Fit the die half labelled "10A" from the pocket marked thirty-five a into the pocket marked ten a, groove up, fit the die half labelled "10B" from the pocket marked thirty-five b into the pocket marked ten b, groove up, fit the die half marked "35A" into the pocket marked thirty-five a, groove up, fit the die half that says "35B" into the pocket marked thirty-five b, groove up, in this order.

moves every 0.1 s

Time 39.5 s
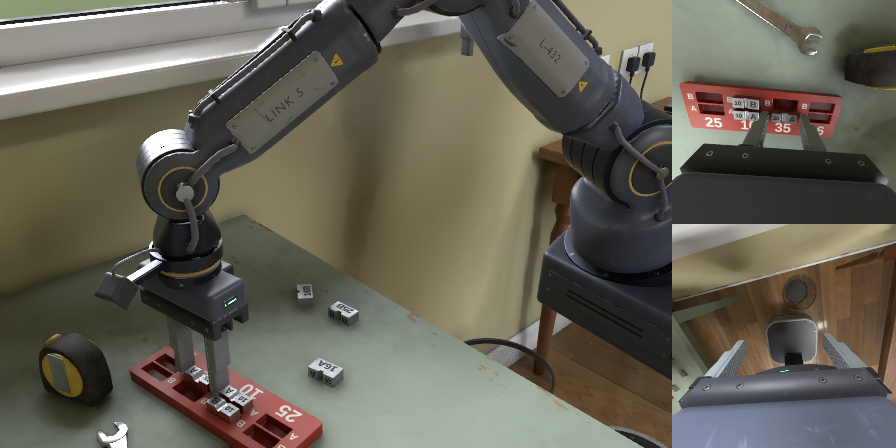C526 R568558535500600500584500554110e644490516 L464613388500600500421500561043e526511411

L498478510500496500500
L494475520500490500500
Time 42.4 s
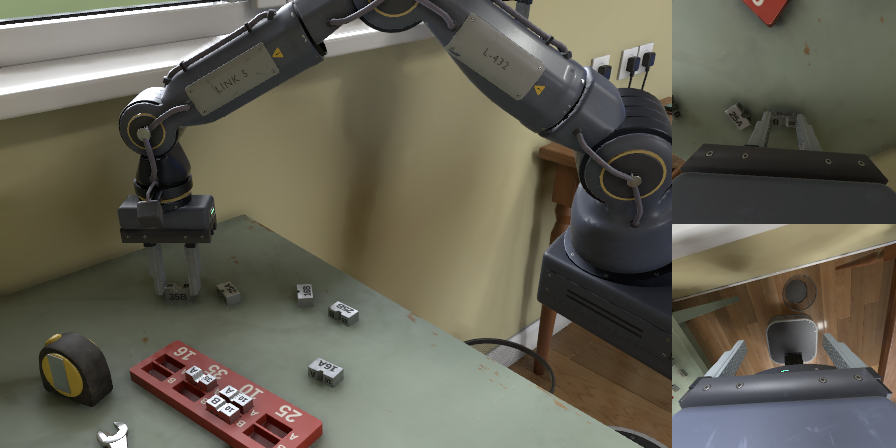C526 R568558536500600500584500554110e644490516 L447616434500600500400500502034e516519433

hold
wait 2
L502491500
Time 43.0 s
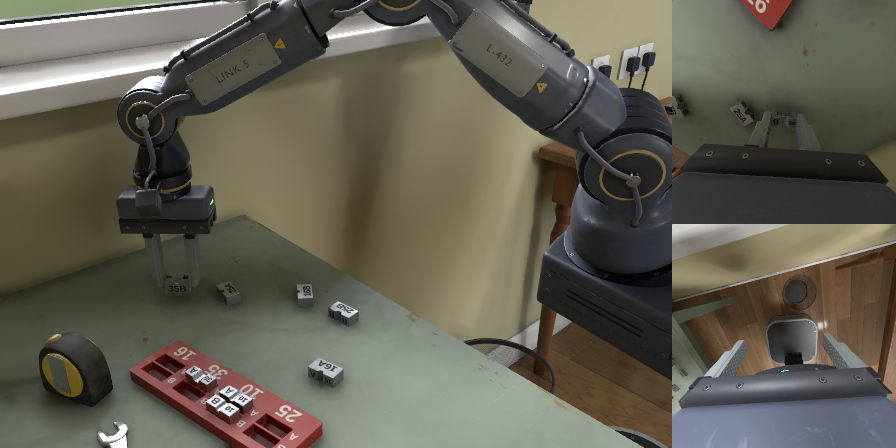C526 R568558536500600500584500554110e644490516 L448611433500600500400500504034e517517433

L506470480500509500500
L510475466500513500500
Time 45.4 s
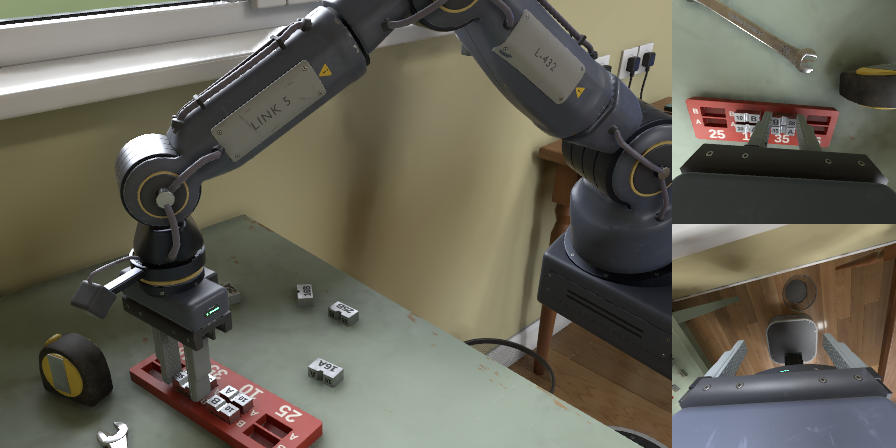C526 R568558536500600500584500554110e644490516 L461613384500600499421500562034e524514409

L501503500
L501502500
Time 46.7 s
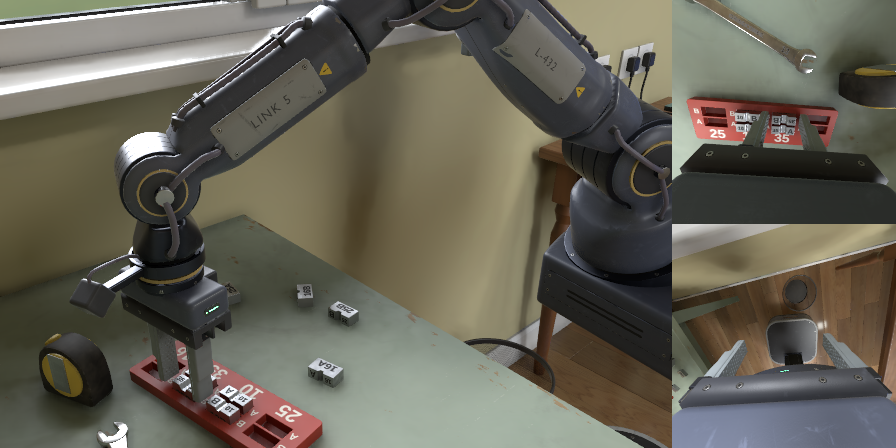C526 R568558535500600500584500554110e644490516 L461612384500600499421500562043e524514409

L502469500500500500540
L501461500500500500540
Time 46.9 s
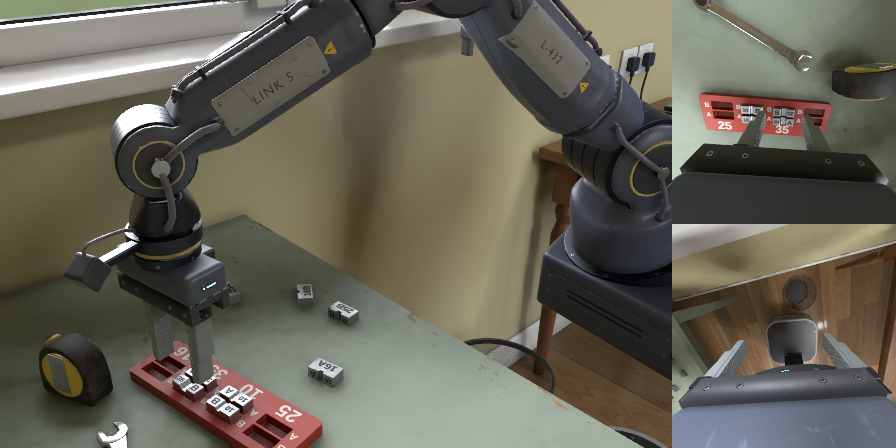C526 R568558536500600500584500554110e644490516 L461604384500600499421500562059e526511410

L501458500501500500540
L501462499501500500540
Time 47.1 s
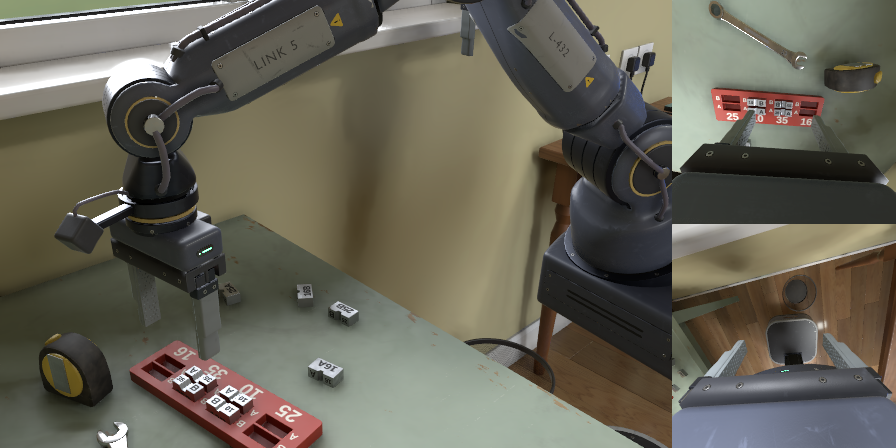C526 R568558536500600500584500554110e644490516 L461595384500600500421500562088e528508411

L502473499500500500529
L501484500
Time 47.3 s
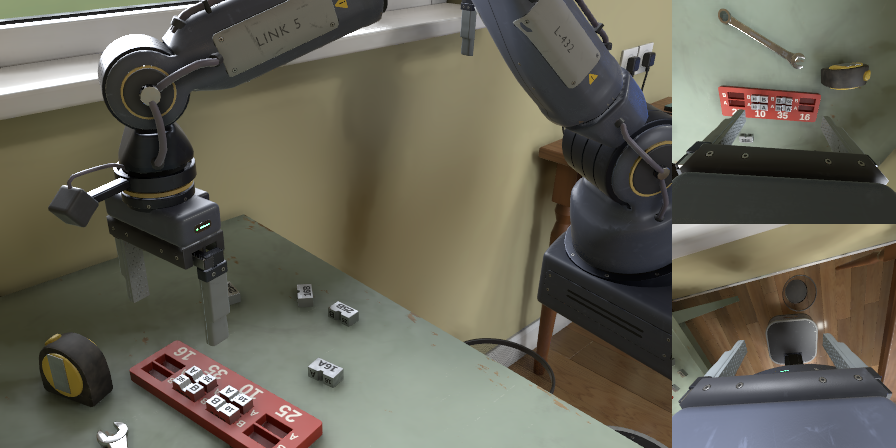C526 R568558535500600500584500554110e644490516 L461591384500600500421500562110e530507411

L501493500
hold
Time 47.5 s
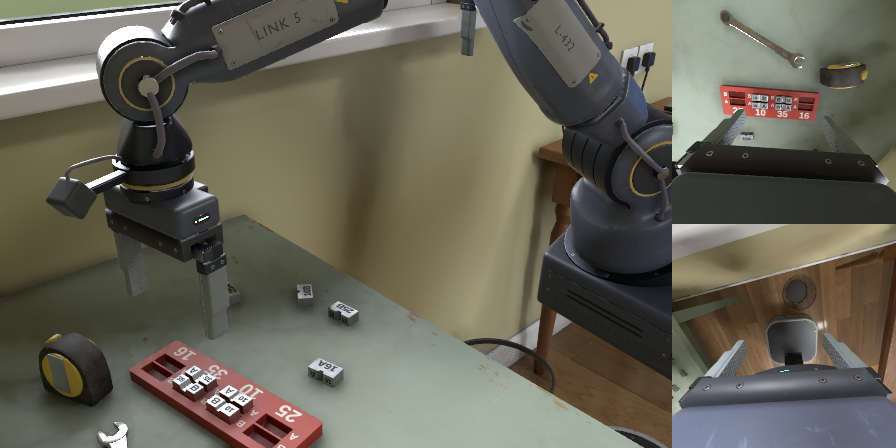C526 R568558536500600500584500554110e644491516 L461590384500600500421500562110e530506411

hold
L502499500
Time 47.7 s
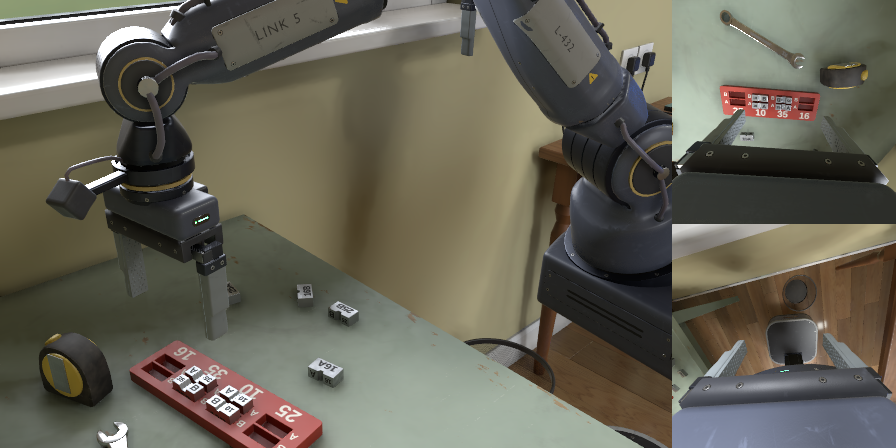C526 R568558535500600500584500554110e644491516 L461590384500600500421500562110e530506411

hold
hold
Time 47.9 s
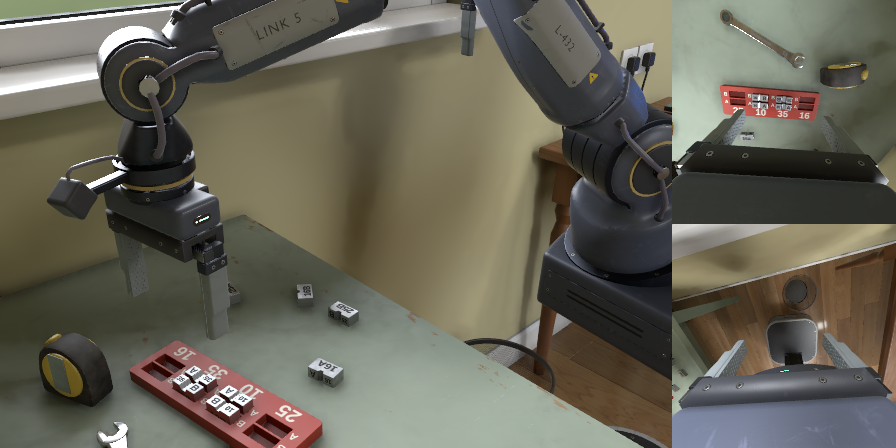C526 R568558536500600500584500554110e644490516 L461590384500600500421500562110e530506411

hold
hold
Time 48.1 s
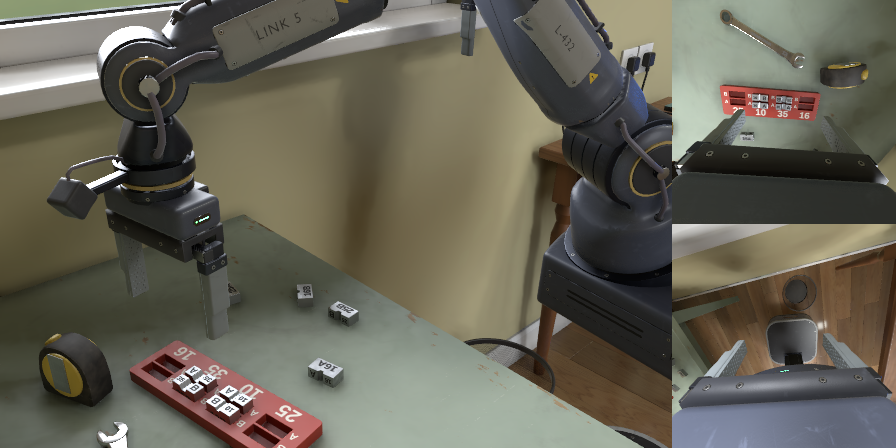C526 R568558536500600500584500554110e644490516 L461590384500600500421500562110e530506411

done
